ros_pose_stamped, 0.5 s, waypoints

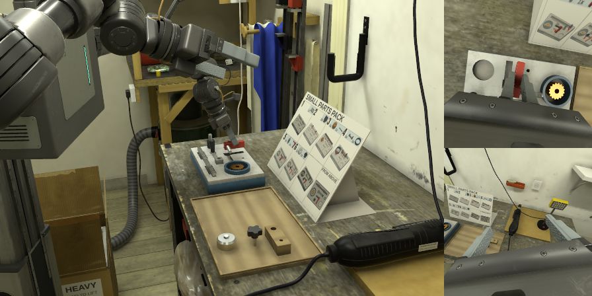R 514 -237 534, 82 37 -43, 53 -78 34, 110. L 475 496 106, 41 9 -91, 23 -97 1, 15. Camera 549 -1079 722, -7 92 -38, 100 6 -4
right_pose: {position: {x: 0.5144, y: -0.2366, z: 0.5342}, orientation: {x: -0.776, y: -0.335, z: -0.535, w: 0.010}}
right_gripper: {position: 0.1100}
left_pose: {position: {x: 0.4752, y: 0.4958, z: 0.1059}, orientation: {x: -0.970, y: -0.115, z: -0.214, w: 0.019}}
left_gripper: {position: 0.0151}

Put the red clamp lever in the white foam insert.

right_pose: {position: {x: 0.5146, y: -0.2370, z: 0.5341}, orientation: {x: -0.776, y: -0.334, z: -0.535, w: 0.010}}
left_pose: {position: {x: 0.4734, y: 0.5172, z: 0.0835}, orientation: {x: -0.964, y: -0.149, z: -0.220, w: 0.013}}
left_gripper: {position: 0.0000}
